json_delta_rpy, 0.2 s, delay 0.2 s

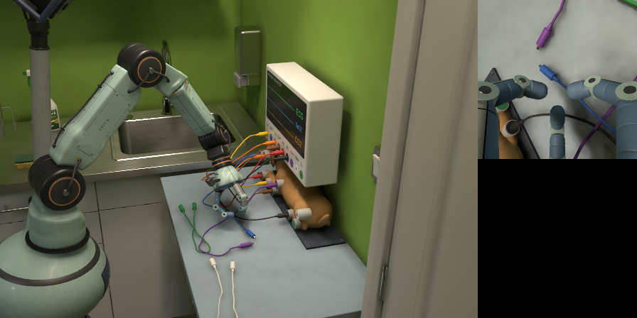R 472 26 53, 17 -58 -80, -23 76 -61, 26, tips 0 -21 133, 18 10 133, -18 10 132. Camera 130 -1302 887, 23 88 -43, 97 -25 -1

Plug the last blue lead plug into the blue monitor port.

{"arm": {"position": {"x": 9.1, "y": -14.7, "z": -10.0}, "rotation": {"roll": 0.0, "pitch": 0.0, "yaw": 2.1}}}
